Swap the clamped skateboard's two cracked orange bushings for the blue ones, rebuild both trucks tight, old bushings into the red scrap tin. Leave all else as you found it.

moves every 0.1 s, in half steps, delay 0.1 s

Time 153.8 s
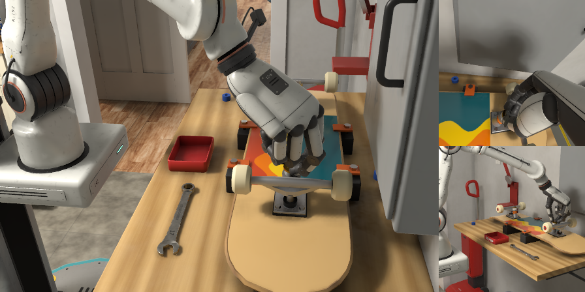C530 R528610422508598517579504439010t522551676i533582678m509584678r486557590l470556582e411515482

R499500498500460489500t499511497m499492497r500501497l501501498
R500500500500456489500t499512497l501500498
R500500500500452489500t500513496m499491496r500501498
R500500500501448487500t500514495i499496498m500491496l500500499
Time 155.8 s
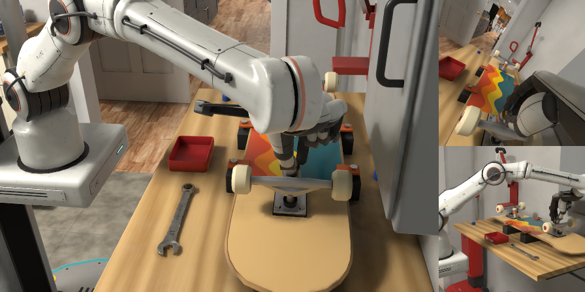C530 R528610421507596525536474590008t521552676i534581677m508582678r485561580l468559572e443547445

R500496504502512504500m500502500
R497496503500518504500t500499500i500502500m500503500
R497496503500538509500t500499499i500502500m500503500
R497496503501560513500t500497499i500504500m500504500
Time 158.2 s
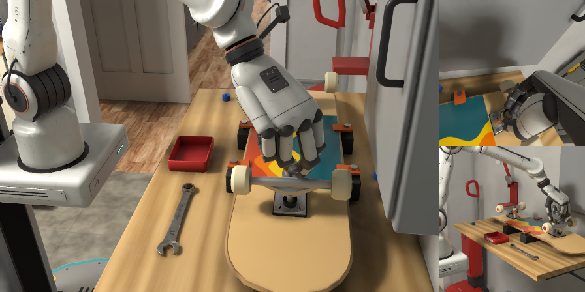C530 R528610422508598516555509417019t521546677i534586678m509586678r486557594l470556584e413515483

hold
Rm499502500
hold
Rt500505500i499498501m500498501
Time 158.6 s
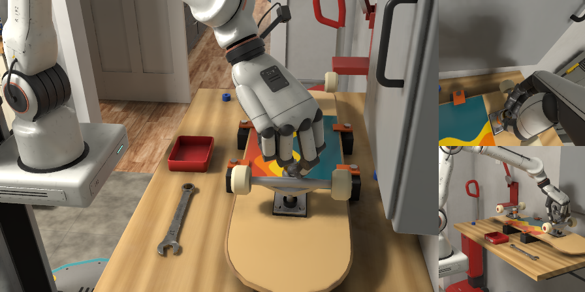C530 R528610422507599516556509417019t521546677i534586678m508586677r486557594l470556584e413515483

R497500499500496500500t500506500i499496501m501497501
R498500501499492498500t500506500i500495500m501497501
R498500501499486498500t500503499i500498499m500499499
R498498501500480496500t501515495i499494498m499494497r500500497l500500498
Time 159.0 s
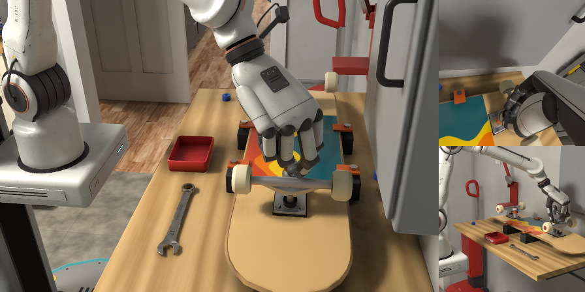C530 R528610422507599516559509420012t522550677i534583678m509585679r486557594l470556584e413515483

R497500499501470493500t502525491i498490496m499488494r500500496l501500496
R497498499500462491500t502526490i498489496m499487494r500500496l501501496
R497498499498460490500t502526490i498489496m500486494r500500496l501501496
R499500498498458490500t502525491r500500496l501501497
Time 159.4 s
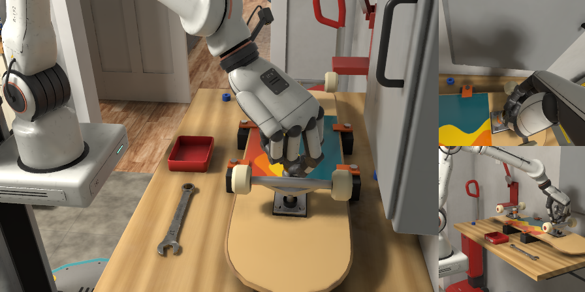C530 R528610422507598517574506433008t522553676i534580677m508584678r486557590l470556581e412515482

R499500498500458489500r500501496l500501497
R499500498502458488500t501524491r500501496l500501497
R500500500502458488500t501522492i498491497m499487494r499501496l500501497
R500500500500454489500t500521492r499501496l500501497
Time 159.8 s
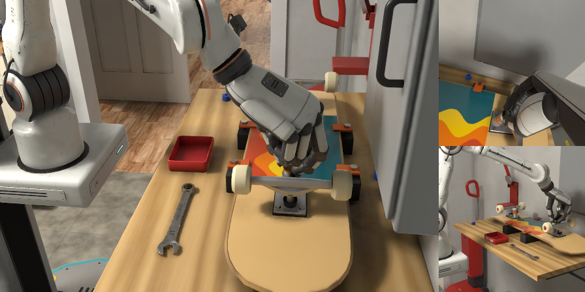C530 R527610421508598518591500460008t522553676i534580677m509584678r486558585l470557576e412515479

R502498499499448487500t500520493i498492497m499488494l500501497
R502498499501444487500t500519493r500502498l500501498
R501498497500436485500i498493497m500489495r500502498
R502498499499428483500
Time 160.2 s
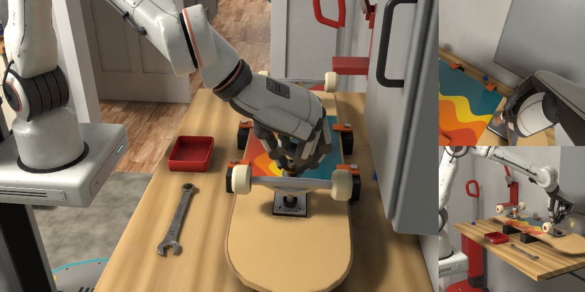C530 R527610421509598519600492496007t522553676i534580677m509584678r486559581l469559573e417518472

R502498499502424484500r499502499
R502498499502422484500t501520493
R502498499502422484500
R503498501500422485500
